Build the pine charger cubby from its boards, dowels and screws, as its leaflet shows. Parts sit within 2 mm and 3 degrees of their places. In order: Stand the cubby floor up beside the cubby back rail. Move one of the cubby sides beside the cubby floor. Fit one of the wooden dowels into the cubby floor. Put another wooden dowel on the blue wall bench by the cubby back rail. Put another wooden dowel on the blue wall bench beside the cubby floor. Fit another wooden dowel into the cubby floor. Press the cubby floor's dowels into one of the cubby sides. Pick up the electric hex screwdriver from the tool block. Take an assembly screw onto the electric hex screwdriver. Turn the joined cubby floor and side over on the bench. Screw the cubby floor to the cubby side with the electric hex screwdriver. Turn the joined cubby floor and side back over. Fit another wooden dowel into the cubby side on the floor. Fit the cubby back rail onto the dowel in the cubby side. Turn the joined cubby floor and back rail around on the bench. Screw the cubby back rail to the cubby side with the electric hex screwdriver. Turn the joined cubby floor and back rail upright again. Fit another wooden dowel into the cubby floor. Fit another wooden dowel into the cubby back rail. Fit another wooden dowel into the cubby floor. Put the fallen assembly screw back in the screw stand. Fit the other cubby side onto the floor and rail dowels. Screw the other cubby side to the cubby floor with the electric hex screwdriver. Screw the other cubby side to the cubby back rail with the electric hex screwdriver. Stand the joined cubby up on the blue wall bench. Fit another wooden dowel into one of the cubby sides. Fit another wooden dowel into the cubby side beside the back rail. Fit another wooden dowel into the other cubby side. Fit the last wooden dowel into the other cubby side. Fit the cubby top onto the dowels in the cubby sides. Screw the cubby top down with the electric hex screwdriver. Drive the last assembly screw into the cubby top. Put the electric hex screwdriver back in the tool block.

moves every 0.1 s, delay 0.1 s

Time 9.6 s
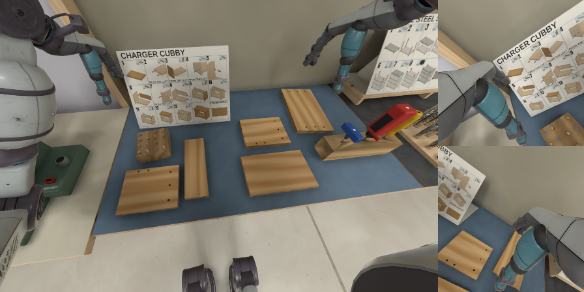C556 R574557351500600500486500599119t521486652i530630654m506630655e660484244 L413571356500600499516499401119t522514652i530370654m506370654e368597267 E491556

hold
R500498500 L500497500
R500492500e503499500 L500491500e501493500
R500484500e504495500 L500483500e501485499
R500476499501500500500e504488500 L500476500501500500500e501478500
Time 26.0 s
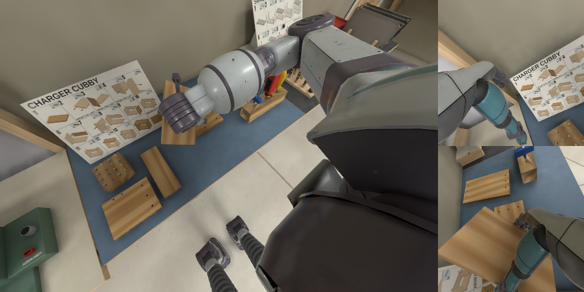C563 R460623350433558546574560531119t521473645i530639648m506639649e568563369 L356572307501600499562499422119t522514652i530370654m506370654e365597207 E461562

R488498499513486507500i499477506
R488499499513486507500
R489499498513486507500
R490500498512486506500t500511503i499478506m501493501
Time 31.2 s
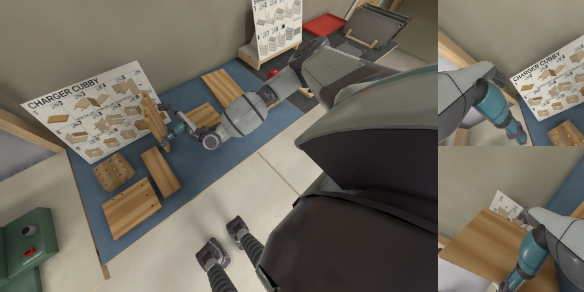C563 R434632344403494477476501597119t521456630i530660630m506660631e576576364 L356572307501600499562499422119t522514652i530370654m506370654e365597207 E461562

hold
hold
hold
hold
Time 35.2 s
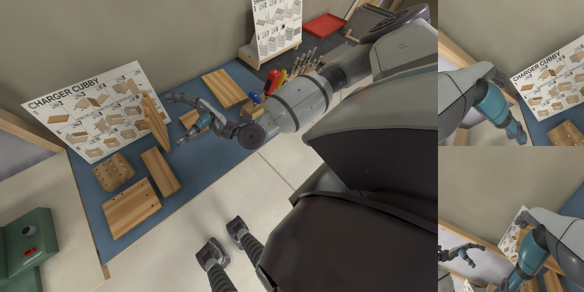C563 R463592320405491469469502595119t522469642i530647643m506646644e613555353 L356572308501600499562499422119t522514652i530370654m506370654e365597207 E461562

R477490475498485501500
R475488472498483501500
R474489468498482500500e472499514
R474488464498480499500e468496516
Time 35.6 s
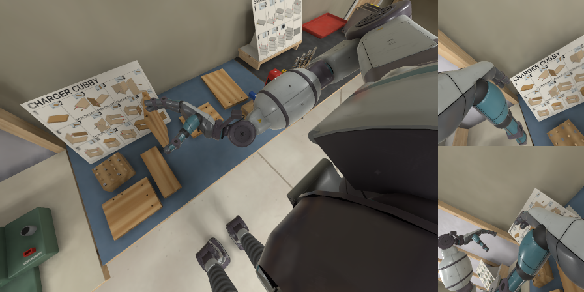C563 R454587309414487451450504586119t522469642i530647643m506646644e605555358 L356572307500600499562499422119t522514652i530370654m506370654e365597207 E461562

R475488460499478498500e465495516
R476490458500477497500e464494516
R478490457501477495500e461491515
R480492455502477493500e458487515
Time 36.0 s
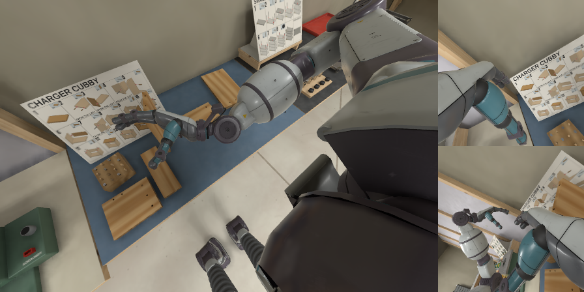C563 R444583292432487428427507568119t522469642i530647643m506646644e591553365 L356572307501600499562499422119t522514652i530370654m506370654e365597207 E461562

R483494454503476491500e455485514
R485496454505476490500e453482513
R487500456507477488500e451479511
R490503458510479487500e449475509
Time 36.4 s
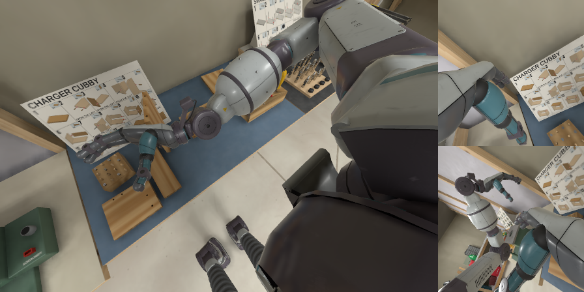C563 R437580273458496409410515541119t522469642i530647643m506646644e572548371 L356572307501600499562499422119t522514652i530370654m506370654e365597207 E461562

R492507461512480485500e449472507
R494509465514482484500e447468504
R494510472516484483500e447464500
R495513477519487483500e447461497
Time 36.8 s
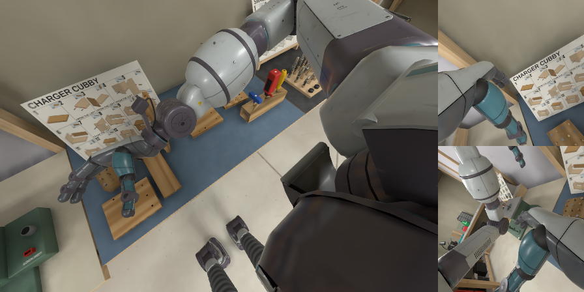C563 R435583256487515402406530517119t522469642i530647643m506646644e551539374 L356572307500600499562499422119t522514652i530370654m506370654e365597207 E461562

R495513481521489484500e447460494
R494514487522492485500e449459491
R493512492523495486500e451459487
R493511497525497487500e452459483
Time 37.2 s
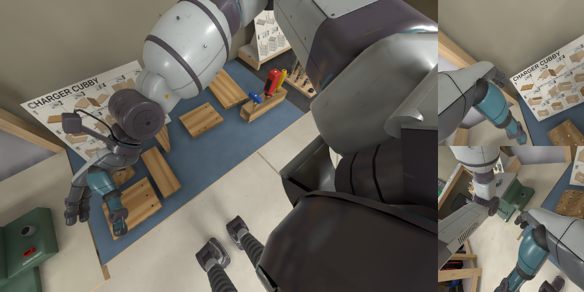C563 R433590249508540409413548513119t522469642i530647643m506646644e530524372 L356572307501600499562499422119t522514652i530370654m506370654e365597207 E461562

R491510501526499489500e453458480
R489507505526501491500e455460477
R488505507526503493500e458461476
R487501509525505495500e461462473
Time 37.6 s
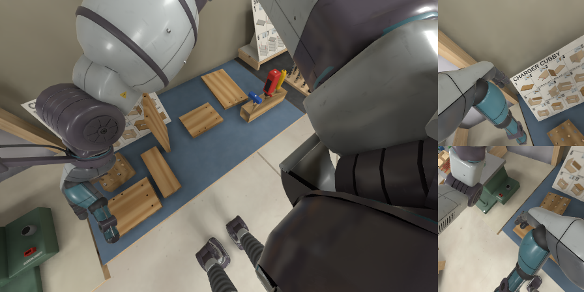C563 R430595250518566427422555530119t522469642i530647643m506646644e511508365 L356572308501600499562499422119t522514652i530370654m506370654e365597207 E461562

R486497511525506497500e464464472
R485494511524506499500e467465471
R486493511523506501500e469467469
R485490511521506502500e473470470
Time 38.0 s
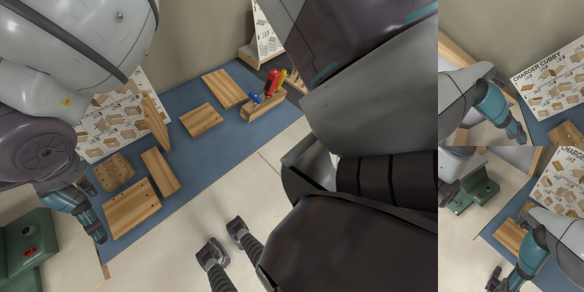C563 R424595256518586452429545554119t522469642i530647643m506646644e497494354 L356572307501600499562499422119t522514652i530370654m506370654e365597207 E461562

R485488510520507503500e475473471
R486487508518507504500e477476471
R487486507516506505500e480479472
R489487505515505505500e483481476
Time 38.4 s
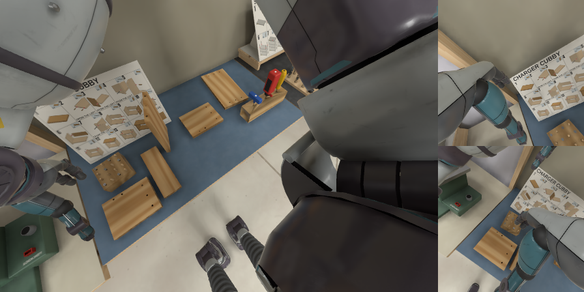C563 R418590261511596476434525570119t522469642i530647643m506646644e487483342 L356572307501600499562499422119t522514652i530370654m506370654e365597207 E461562

R491487504513505505500e484486477
R491488503511504504500
R492490503509503504500
R494491502507502503500
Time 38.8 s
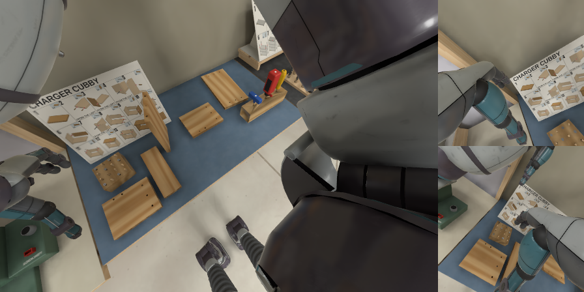C563 R413585264503600493438507578119t522469642i530647643m506646644e481477333 L356572308501600499562499422119t522514652i530370654m506370654e365597207 E461562

R496493501505502503500e495495492
R498495501504502502500
hold
hold
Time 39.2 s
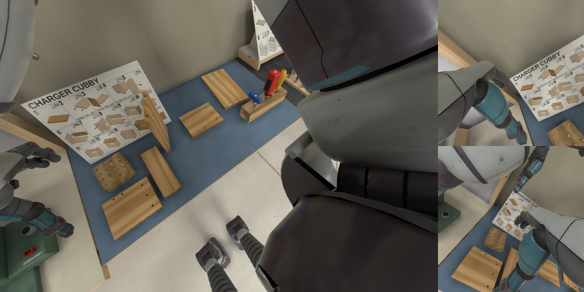C563 R411582265499600501440498580119t522469642i530647643m506646644e478474329 L356572308501600499562499422119t522514652i530370654m506370654e365597207 E461562

hold
R499521500
R499542500e479546515
R499555500e474575525
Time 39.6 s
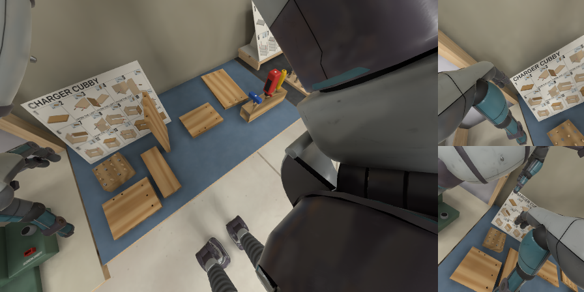C563 R411584265498600502441497581119t522469642i530647643m506646644e477475329 L356572308500600499562499422119t522514652i530370654m506370654e364597207 E461562

R499555501499499500500e479582525
R499554500e485584521
R501554499500500501500e489580516
R501553499e494573512
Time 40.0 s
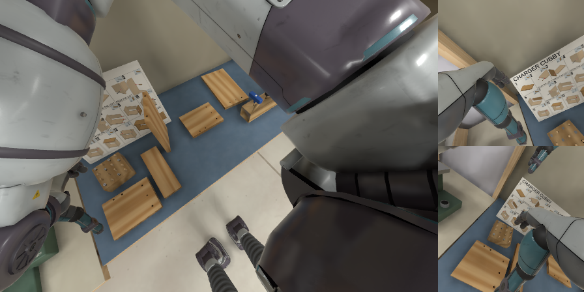C563 R411606265500600502440499580119t522469642i530647643m506646644e468506338 L356572307501600499562499422119t522514652i530370654m506370654e365597206 E461562

R500554499500500501500e496566506
R499554499e498558503
R499553500e502560502
R499549500e504552501
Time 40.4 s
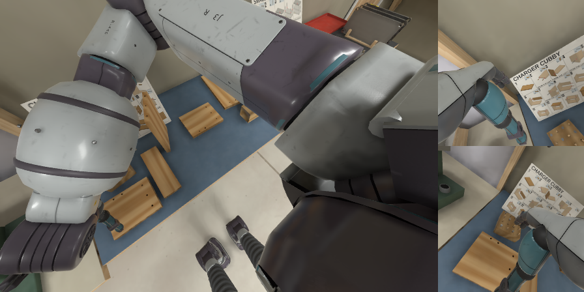C563 R411629265499600502440498580119t522469642i530647643m506646644e466534341 L356572307501600499562499422119t522514652i530370654m506370654e365597207 E461562

R501546500
R500537500
R500530499e504528499
R500516499e506522501
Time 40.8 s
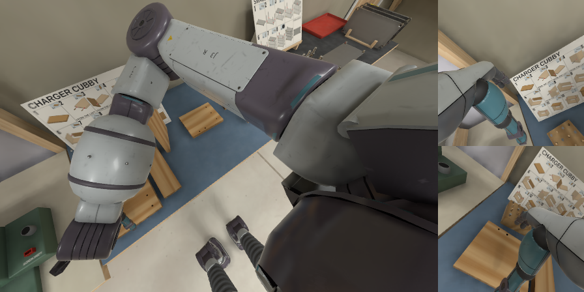C563 R411648265499600502440498580119t522469642i530647643m506646644e466551340 L356572308500600499562499422119t522514652i530370654m506370654e365597207 E461562

R500506500e504511502
Re501500501
hold
Rt500499499i500501499m500501499
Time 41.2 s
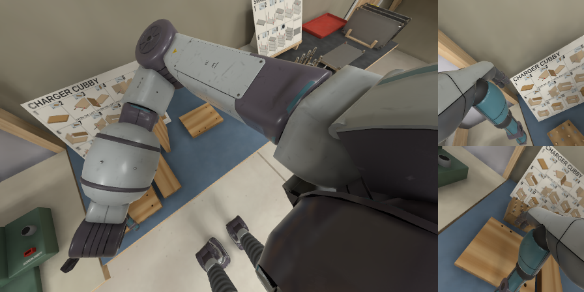C563 R411652265499600502440498580119t522469642i530647643m506646644e468557340 L356572308501600499562499422119t522514652i530370654m506370654e365597207 E461562

Rt500495497i500504496m500505496
Rt500494494i500507493m500508493
hold
hold
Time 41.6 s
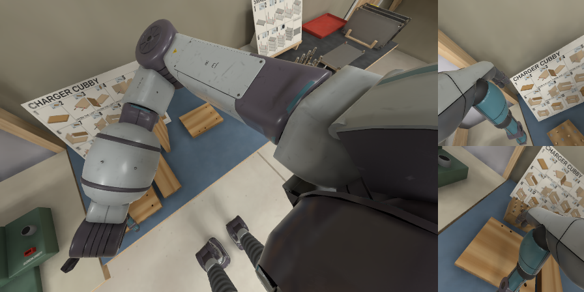C563 R411652265499600502440498580119t521463638i530651638m506652639e468557340 L356572308501600499562499422119t522514652i530370654m506370654e365597207 E461562

Rt500499498
Rt500499499
hold
R500501500
R502507500499501500500
R503514500
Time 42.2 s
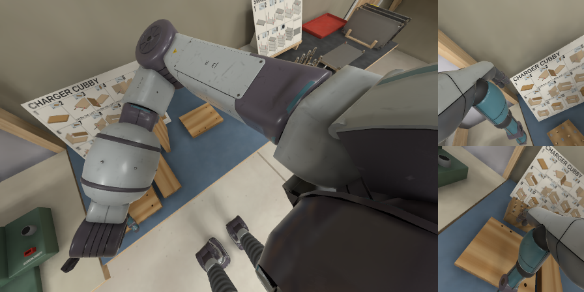C563 R411652265499600502440498580119t521462635i530654636m506655637e468557340 L356572308501600499562499422119t522514652i530370654m506370654e365597207 E461562

R503517501500501500500
R501515500
R500514500
R500513500
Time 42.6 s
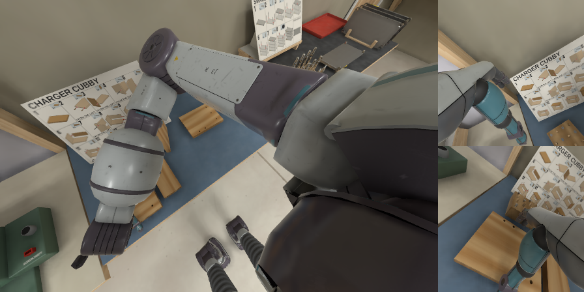C563 R412659265499600502441498581119t521462635i530654636m506655637e468560339 L356572308501600499562499422119t522514652i530370654m506370654e365597207 E461562

R500509500
hold
hold
hold
R498499503t500503504i500497503m500496503
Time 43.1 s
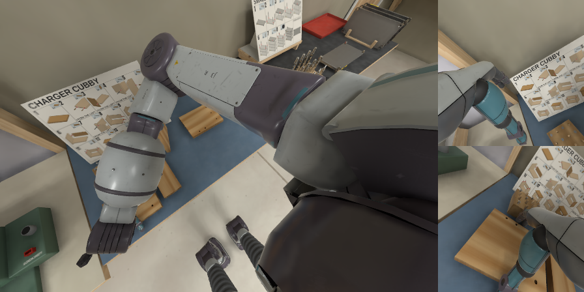C563 R412662265499600502441498581119t521462635i530654636m506655637e468562339 L356572308501600499562499422119t522514652i530370654m506370654e365597207 E461562

R496498505t500507506i500494506m500493506
R497498505t500510508i500491508m500490508
R499499502t500505505i500489508m500489508
Rt500496497i500491507m500490508
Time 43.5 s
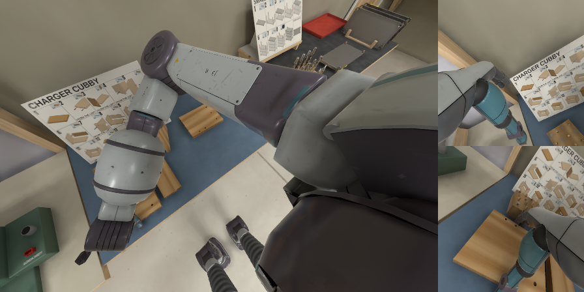C563 R411661266499600502441498581119t521468641i530647643m506646644e468561339 L356572308501600499562499422119t522514652i530370654m506370654e365597207 E461562

Rt500499498i500498500m500501498
hold
Rt500506504i500496501m500500499
Rt500507505i500495503m500498502
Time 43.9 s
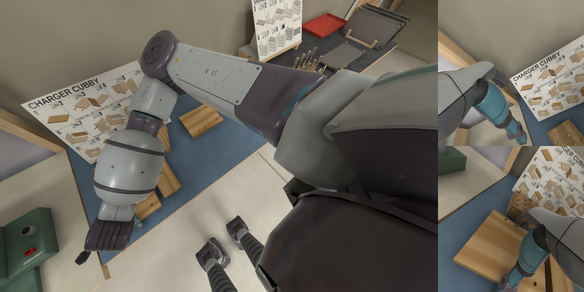C563 R411661266499600502441498581119t522467639i530643644m506645644e469561339 L356572308501600499562499422119t522514652i530370654m506370654e365597207 E461562

Rt500504502i500496502
Ri500495502
Rt499503501i500493503m500497501
Rt499504502m500496502
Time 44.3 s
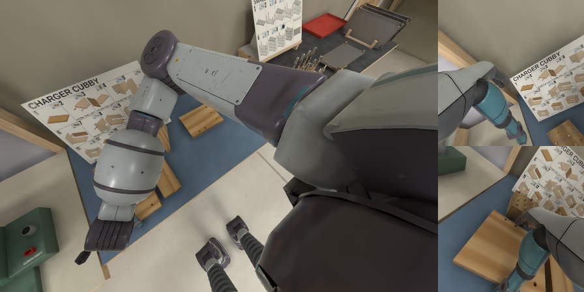C563 R411661267499600502441498581119t522471642i530641646m506643646e468561339 L356572308501600499562499422119t522514652i530370654m506370654e365597207 E461562

Rt500505502i500493503m500495502
Rt500505502i500491504m500495502
Rt500506502i500489505m500494502
hold
Rt499506502i499488505m500494502
R500500500t499507502i499487505
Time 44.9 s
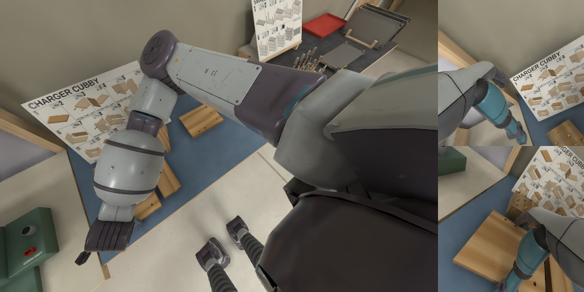C563 R411660267498600503441497581119t522474644i530641647m506641648e468561339 L356572308501600499562499422119t522514652i530370654m506370654e365597207 E461562

R500494500
R500486500t499508503i499485505m500494502
R500480501
R500479500t499509503i500484505m500493501
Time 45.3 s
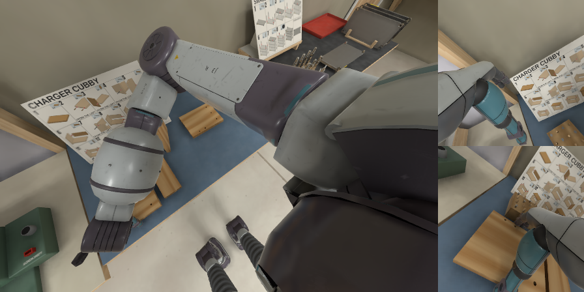C563 R411657266499600502441498581119t522475645i530641647m506640649e469560340 L356572308501600499562499422119t522514652i530370654m506370654e365597207 E461562

R500486500
Rt499511503i500483505m500493501
Rt499512504
Rt499513504i499482506
R501498499500501500500
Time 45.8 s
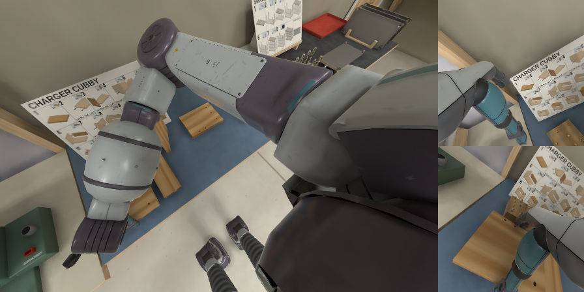C563 R411653267499600502441498581119t522474645i530640647m506640648e469556341 L356572308501600499562499422119t522514652i530370654m506370654e365597207 E461562

R510494494500507500500t499514504i499481506m500492502
R519490488500513500500t499515505i499480506e497517493
R526491483500517500500e502540490
R529495481501519500500t499517505i499478506m500491502e504551486
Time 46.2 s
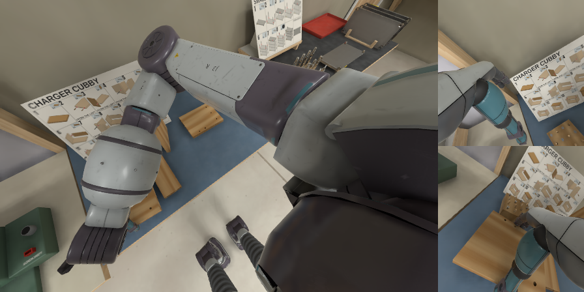C563 R416650263499600501451498587119t522474645i530640647m506639649e468559340 L356572308501600499562499422119t522514652i530370654m506370654e365597207 E461562

R531499481501521500500e495536481
R531500481501521500500e478500476
R531500480501520499500e468478474
R530499481501520499500e468475473
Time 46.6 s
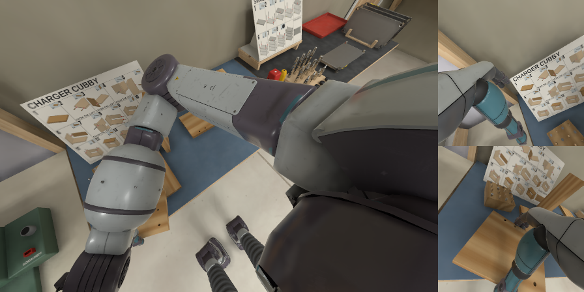C563 R428649255498600502478497598119t522474645i530640648m506639649e466571333 L356572307501600499562499422119t522514652i530370654m506370654e364597207 E461562

R529498483501520498500e474483476
R527498486501521498500e481490479
R525498489500521498500e487495483
R523499492500520499500e493501489
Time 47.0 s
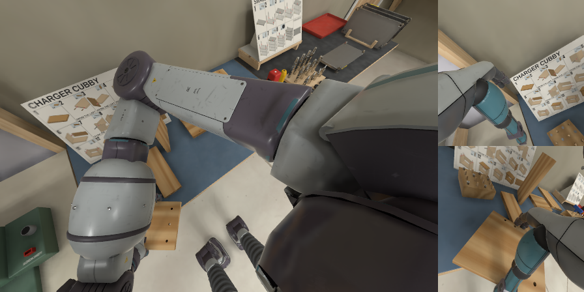C563 R439649249499600504507497600119t522474645i530640648m506639649e456564324 L356572308501600499562499422119t522514652i530370654m506370654e365597207 E461562

R521499494500520499500i499477506m500491502e497506494
R518499496501520499500e501509497
R517499497501521499500e504511500
R516500498500520499500e507512503
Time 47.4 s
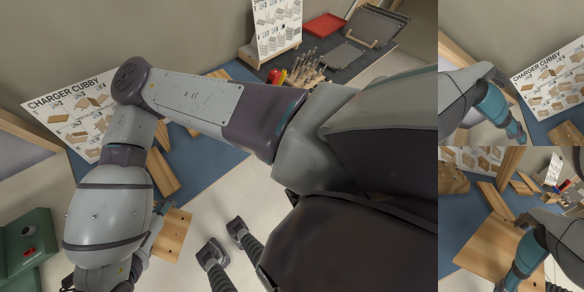C563 R447648246499600504535496594119t522474645i530639648m506639649e454566321 L356572308501600499562499422119t522514652i530370654m506370654e365597207 E461562

R515500500500520499500e510514507
R514499501500520499500e512515509
R514499502500520499500
R513499502500520500500
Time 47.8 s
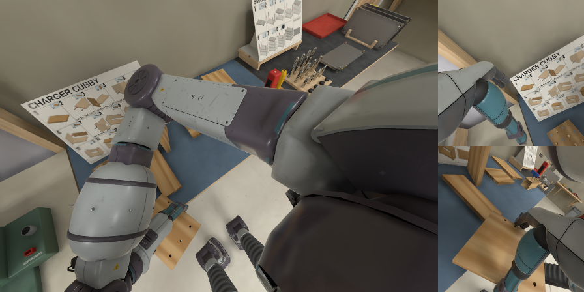C563 R453648246501600505560496580119t522474645i530639648m506639649e458571323 L356572308501600499562499422119t522514652i530370654m506370654e365597207 E461562

R512499502500520500500t498516505e518520512
R512499503500520500500e521523512
R511500504500520500500e523523513
R511499505500520500500
